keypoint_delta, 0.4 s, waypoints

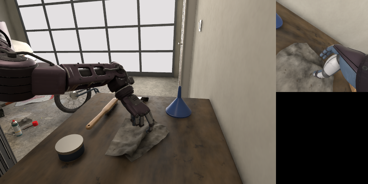R -3 325 454, 1 100 0, 79 0 -61, 50, tips 12 8 105, 20 70 105, 5 71 105, -8 34 56, -18 33 50. Camera 381, -2 40 92, 100 4 0

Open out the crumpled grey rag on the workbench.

R504542508505500500494500501t500500500i500500500m500500500r500500500l500500501
